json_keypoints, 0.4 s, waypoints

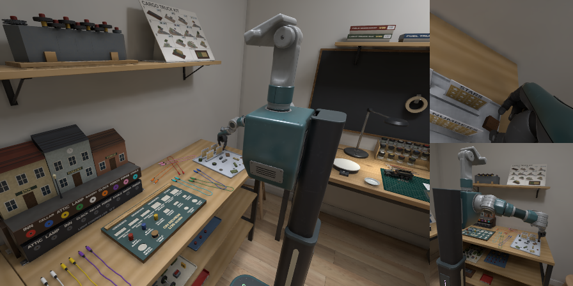R 564 -573 45, 0 -1 -100, 96 -29 0, 17, tips 15 24 125, 15 69 126, 7 43 74, -10 40 66, -21 39 60. Base. Camera -118 651 680, 48 -78 -40, -85 -53 2
{"arm": {"points": [564.3, -572.3, 165.0, 546.6, -567.6, 45.0, 582.1, -578.3, 45.1], "thumb": [14.8, 24.1, 124.5], "index": [14.8, 69.0, 126.0], "middle": [6.5, 43.4, 74.1], "ring": [-9.6, 39.9, 66.3], "little": [-21.1, 38.8, 59.7]}, "base": [0.0, 0.0, 0.000]}

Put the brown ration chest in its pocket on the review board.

{"arm": {"points": [564.8, -573.5, 143.2, 546.8, -567.8, 23.3, 582.4, -578.6, 23.2], "thumb": [15.0, 24.0, 124.5], "index": [14.7, 69.2, 126.0], "middle": [6.5, 43.3, 74.1], "ring": [-9.7, 39.9, 66.4], "little": [-20.9, 38.8, 59.8]}, "base": [-0.1, 0.1, 0.000]}
